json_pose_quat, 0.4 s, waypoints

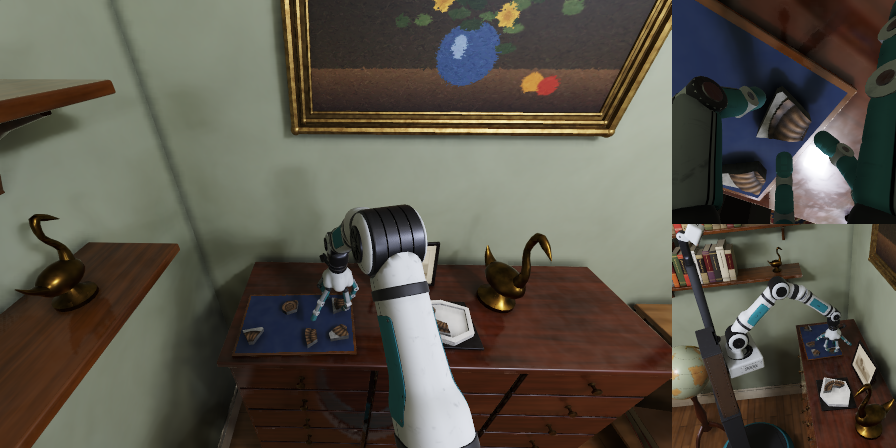R 646 -49 48, 0 0 -100, -66 -76 0, 62, tips 0 -40 146, 109 -35 132, 23 32 147, -23 32 147, -112 -37 129. Base. Camera 28 159 813, 78 -26 -57, -31 -95 0
{"arm": {"position": [0.646, -0.049, 0.048], "rotation": [0.000, -0.937, 0.350, 0.000], "gripper": 0.062, "thumb": [0.000, -0.040, 0.146], "index": [0.109, -0.035, 0.132], "middle": [0.023, 0.032, 0.147], "ring": [-0.023, 0.032, 0.147], "little": [-0.112, -0.037, 0.129]}, "base": [0.000, 0.000, 0.000]}

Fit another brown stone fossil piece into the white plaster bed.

{"arm": {"position": [0.646, -0.052, 0.048], "index": [0.114, -0.037, 0.128], "middle": [0.022, 0.031, 0.147]}}
